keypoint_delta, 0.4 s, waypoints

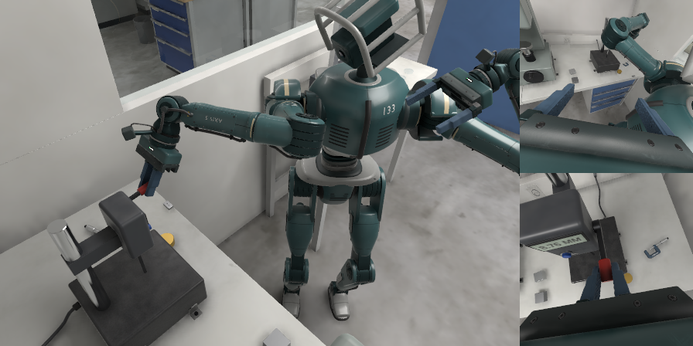R -277 623 629, -38 84 -38, -71 0 71, 20. L 379 455 703, -85 47 -23, -25 1 97, 110. Camera 933, 0 67 74, 100 0 0

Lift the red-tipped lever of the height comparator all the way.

R481446480488502516516502487 L501500501500500499500500499
